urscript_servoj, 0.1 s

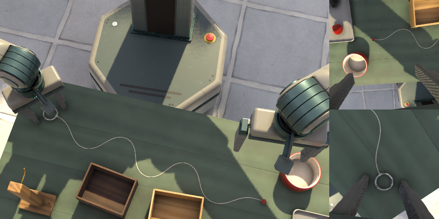R joints 88 42 -101 117 -97 80 -144, 527 -187 16, 0 0 -100, 64 -77 0, 66. L joints 100 55 -89 101 -82 98 -133, 595 353 201, 0 0 -100, 0 -100 0, 128. Torso joints 665. Camera 890 183 1138, -35 -6 -94, -17 99 0
servoj([1.5292, 0.7268, -1.7592, 2.0385, -1.7007, 1.3906, -2.5132]) # right
rq_move(124) # right
servoj([1.7489, 0.9607, -1.5496, 1.7613, -1.4389, 1.7133, -2.3293]) # left
rq_move(0) # left
set_torso([0.665])

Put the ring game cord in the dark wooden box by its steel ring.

servoj([1.5181, 0.7249, -1.7641, 2.0345, -1.7136, 1.3828, -2.5125]) # right
